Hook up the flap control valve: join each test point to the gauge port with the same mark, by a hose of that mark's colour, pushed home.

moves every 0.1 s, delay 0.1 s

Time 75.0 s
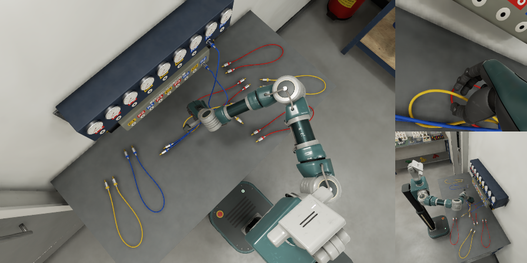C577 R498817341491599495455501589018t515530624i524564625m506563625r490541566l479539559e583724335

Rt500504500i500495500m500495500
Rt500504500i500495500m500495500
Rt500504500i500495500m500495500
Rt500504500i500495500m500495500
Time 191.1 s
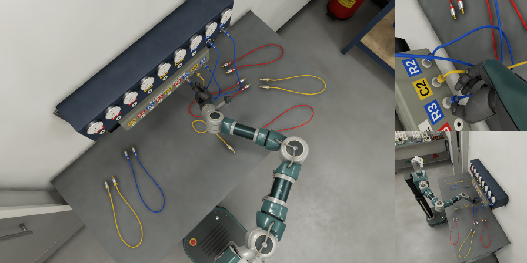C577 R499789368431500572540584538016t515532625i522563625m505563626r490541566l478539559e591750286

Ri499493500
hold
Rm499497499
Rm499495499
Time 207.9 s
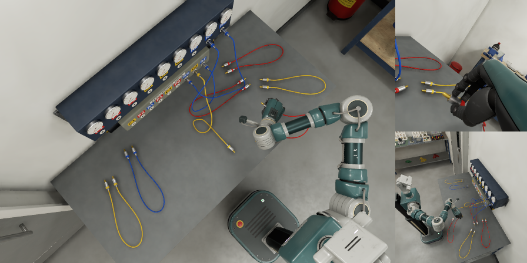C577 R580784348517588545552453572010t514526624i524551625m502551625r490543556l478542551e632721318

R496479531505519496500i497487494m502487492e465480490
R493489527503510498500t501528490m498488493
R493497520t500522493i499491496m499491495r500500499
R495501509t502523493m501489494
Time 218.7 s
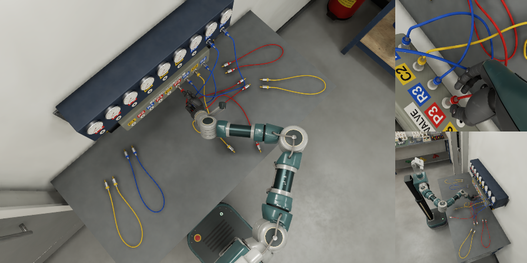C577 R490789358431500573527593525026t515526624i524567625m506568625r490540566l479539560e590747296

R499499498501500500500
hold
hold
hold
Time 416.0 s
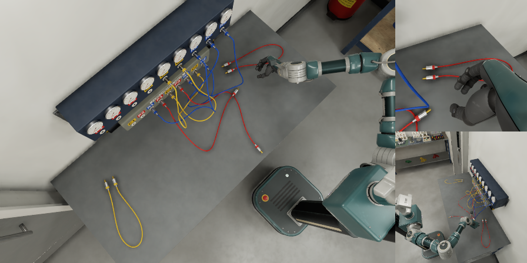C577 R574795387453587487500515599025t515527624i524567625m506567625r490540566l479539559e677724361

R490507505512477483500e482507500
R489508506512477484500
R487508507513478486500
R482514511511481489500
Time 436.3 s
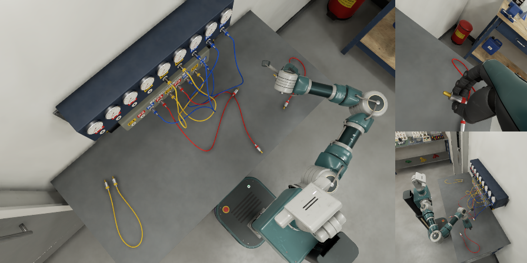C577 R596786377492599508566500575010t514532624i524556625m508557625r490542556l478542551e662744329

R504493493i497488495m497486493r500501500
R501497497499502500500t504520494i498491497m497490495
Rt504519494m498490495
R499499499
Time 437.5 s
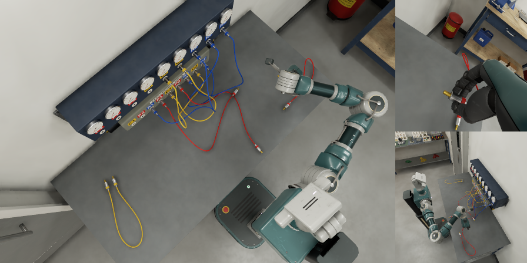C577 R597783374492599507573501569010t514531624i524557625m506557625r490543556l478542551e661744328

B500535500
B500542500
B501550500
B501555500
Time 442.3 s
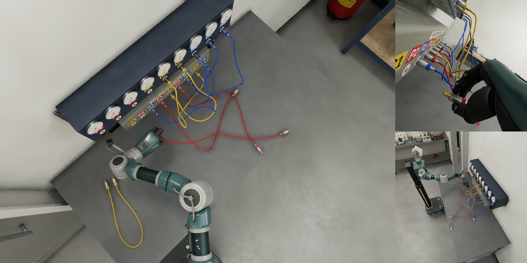C577 R460788313531584545564446555010t513531624i524555625m508557624r490543556l478542551e503738247

hold
hold
hold
R495498505501500500500
R489498513503500500500
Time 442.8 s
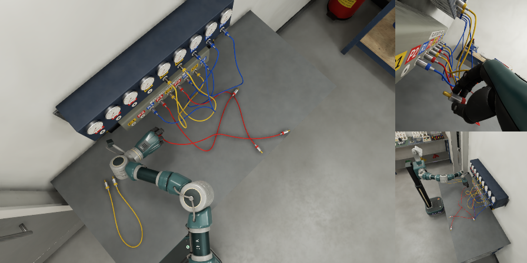C577 R460788313531584545564446555010t514531624i524556625m507557624r490543556l478542551e503738247

R483498518503500500500
R481498519502500500500
R482498518
R484498516t504523492i497490496
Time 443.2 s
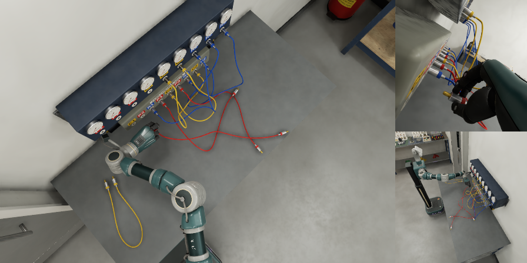C577 R454788320531582547564445554010t514531624i524556625m507557624r490543556l478542551e495740246

R488498511t504525491i497489496m499488494
R491498508t503520494i498491497m499491496
R494498505t503519494m499491495
R494499504
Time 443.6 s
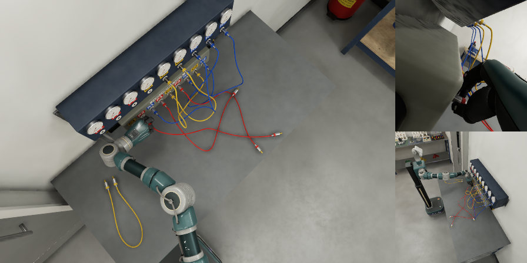C577 R449788326531582548564445554010t514531624i523556625m507557625r490543556l478542551e486742244

R496499503501500500500i498491496m499490495
R497500501
R498499500
R499499499t504521493i498490496
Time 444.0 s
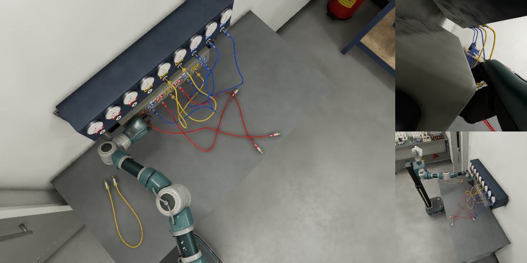C577 R447788328531582548564444553010t513531624i523556625m507557624r490543556l478542551e483743243

Rt504524492i498489496m499489495
Rt505526490i498488495m498487493
Rt505527490i498487495
hold
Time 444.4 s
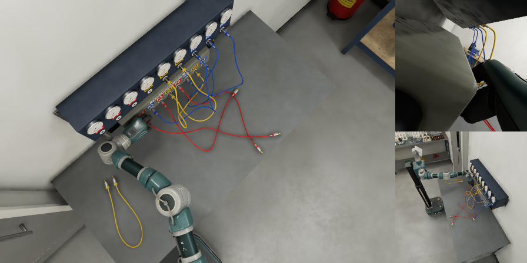C577 R447788328531582548564444553010t513531624i523556625m506557625r490543556l478542551e483743243

hold
R499499499t506532486i497485493m501485492
R497499499t507538482i497482491m501482490
R495500500t507539481i497481491m500481489
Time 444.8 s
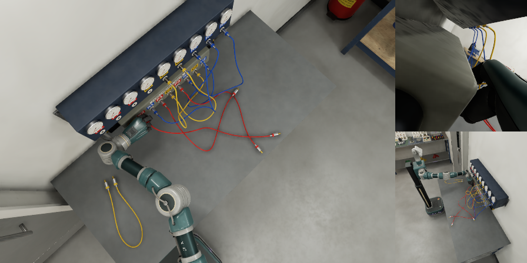C577 R447788328531582548564444553010t513531624i523556625m505557624r490543556l478542551e483743243

R493501500m498481489
R493501500500499500500t508539481i493483492
R494501501t510538481i497481491
hold
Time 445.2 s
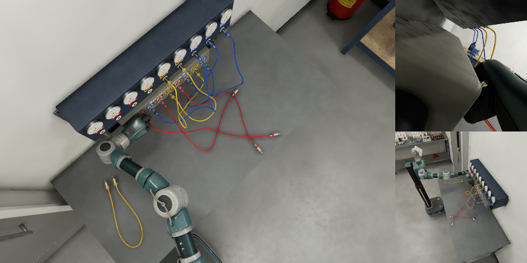C577 R446788328531582548564444553009t512532624i522557625m506557624r490543556l478542551e480744243

R495501500
Ri499479490
hold
hold
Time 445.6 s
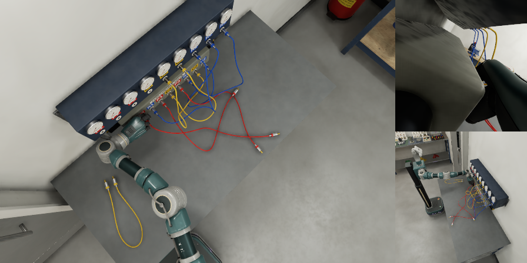C577 R445788329532582548564444553009t511533624i520557625m506557624r490543556l478542551e479745242

hold
hold
R497500499t505520493i498490496m499490495
R499499499t499500500i499500500m500499500
Rt500499500i500501500m500501500
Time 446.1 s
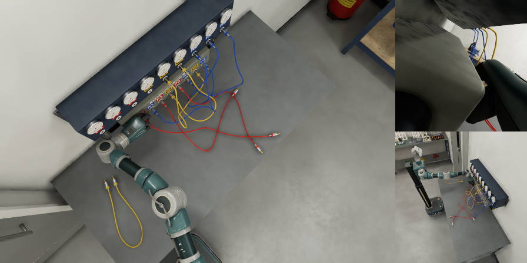C577 R445788329532582548564444553009t511532624i523557625m507557625r490543556l478542551e479745242

R499499498t501499500i500501500m500501500
R500499497t501499500i500501500m500501500
R501499496501499501500t501497499i500501499m500501499
R505499493505496503500t502494500i500508499m500507499r500498503l500498503
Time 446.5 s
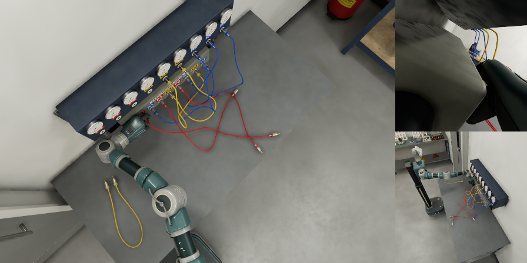C577 R445788329531582549564444553014t511531624i523560626m507560625r490543556l478542551e480744243

R510500489510492507500t503496500i501509499m500508499r500497504
R515500486515490515500t503498501i501507500r500498506l501498506
R516501486517489522500i501502501m500502501l500500504
R513501488516490527500l501500502
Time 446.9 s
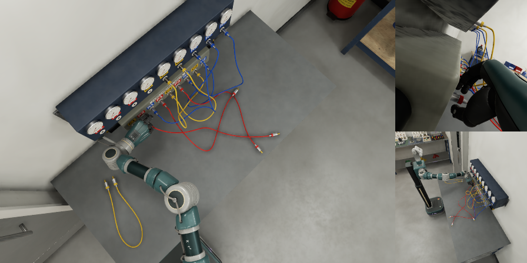C577 R447788326518578560564444553027t514526624i523568625m507568624r490540560l478540554e494741246

R509502490513493530500i500499500r500500502l500500502
R507501493509496533500r500500502
R506502495506497534500r500500502
R506502497503499534500r500500502l500500501
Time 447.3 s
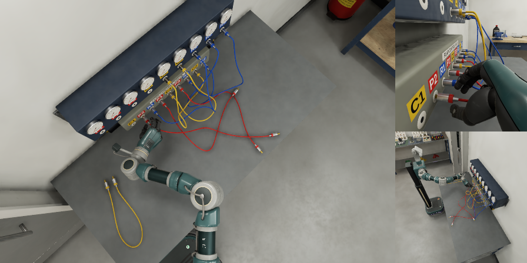C577 R451788323482565574578464551027t514526624i524568625m507568625r490540563l478540558e514743247

R505502498500500534500r500500502l501500501
R504501498499500535500
R503501498498500535500
R503502498496501534500l500499501
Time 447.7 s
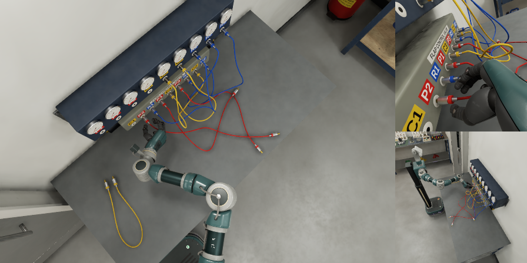C577 R451788323454548575586503551027t514526624i524568625m507568625r490540566l479540559e526747246

R503502499495501533500
R502503499494501533500
R502502499493501534500e521504493
R501502498492501534500
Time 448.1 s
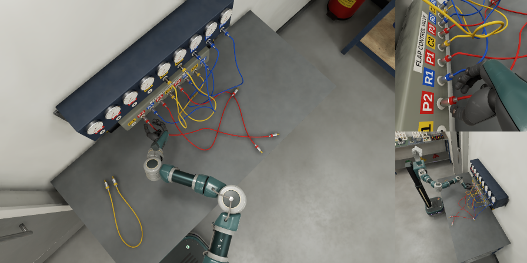C577 R452789323437527573575545548027t514526624i524568625m507568625r490540566l479539560e535750243

R501502498492501533500
R500502498493501528500
R500501499495501522500r500499500
R500500498497500512500
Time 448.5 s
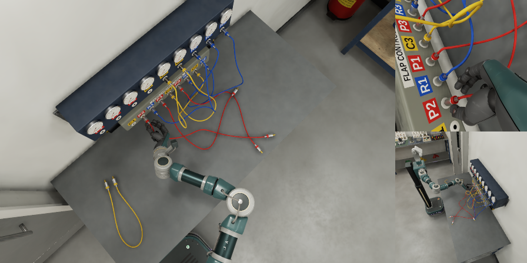C577 R452789323431505572548578540027t514526624i524568625m507568625r490540566l478539560e542752240

hold
hold
R499499499500500500500
hold
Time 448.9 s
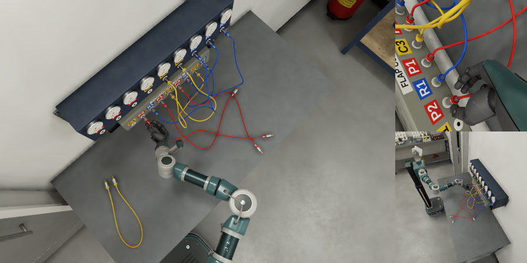C577 R452789323431500572539584538027t514526624i524568625m507568625r490540566l478539560e544752240

Rt502513500i498491500m497489500
R500499498
Ri498491500m498489500
Ri499493500
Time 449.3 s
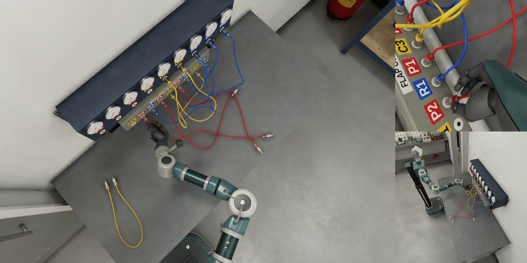C577 R452789323431500572539584538011t516535625i522561625m504560626r490540566l478539560e543752240

hold
hold
hold
hold
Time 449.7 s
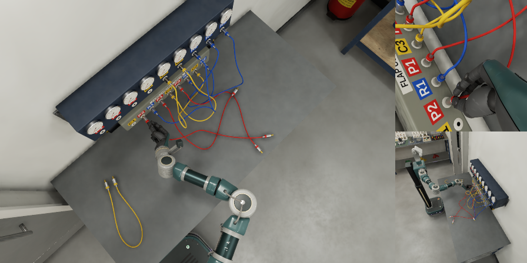C577 R452789323431500572540584538001t516539624i521554625m504555626r490540566l478539560e544752240

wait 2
R498498500
R496498501
R495497503m500499499
R495497503m500498499
R494497504t499501500m500498499
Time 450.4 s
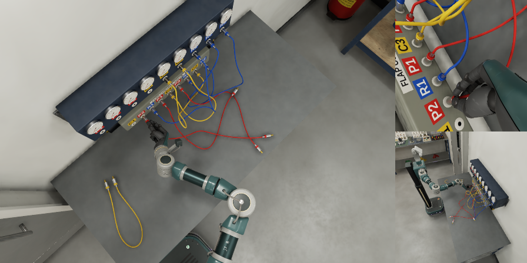C577 R451789324431501572540584537001t516538625i521554625m504554625r490540566l478539560e542752240

R492497504m500499501
R490497505t498503500m500502503
R489496506t498505499m500504505
R487496507501500501500t497507498m501506505
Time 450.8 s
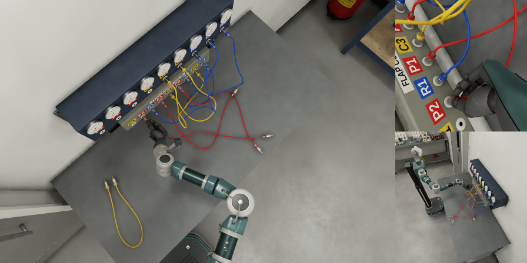C577 R451789324431501573540584537001t517537625i521554625m504552623r490540566l478539560e541753241

R486496509t497507497m501508505
R485495508
R484495509501500501500
R484495509
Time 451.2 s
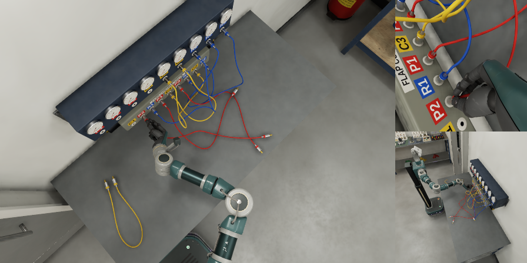C577 R450789325432501573540584537000t517539624i521554625m505553623r490540566l478539560e539753242

R486495508
R491496505t495500500m499503504
R497497501m498502504
R500498499t494500500m498501504
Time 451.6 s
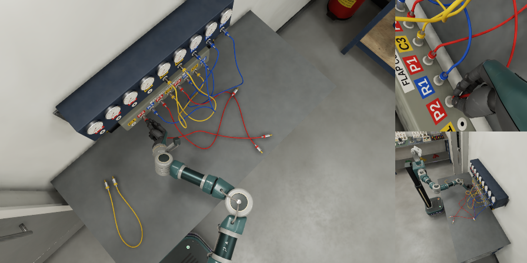C577 R450789325432501573540584536000t516539625i521554625m504553623r490540566l478539560e539753242

R500498497t494502500m498502504
R499499497t496504499m499505505
R497499498t499506498m500507504
hold
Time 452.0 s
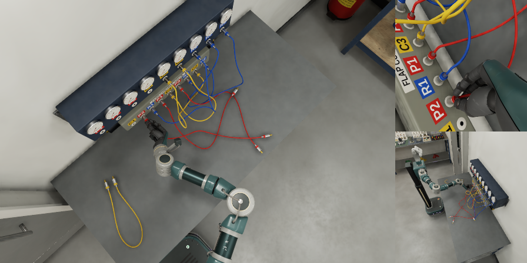C577 R451789324431500573540584537000t510539625i521554625m503553626r490540566l478539560e541753241

hold
hold
Rt506494501i502505500m503505499r500501500
Rt507486500i503512499m503512498
Rt507483500i504514499m503516498
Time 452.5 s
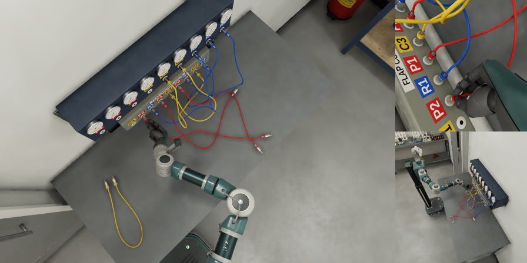C577 R450788324431500572539584537000t511540624i522555626m504555626r490540566l478539560e541753241

Rt501490500i501508500m503515498
Rt498497500i500502501m501505500
Rt498502500m499498501
R503498496
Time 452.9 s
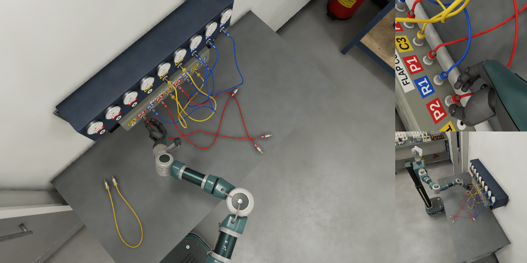C577 R450789325431500573539584537029t516525624i524568625m508571624r490540566l478539560e541753241

R509495493m499497501
R513491481499499497500
R511487464498498492500e520491491
R500487451496497485500e512490495
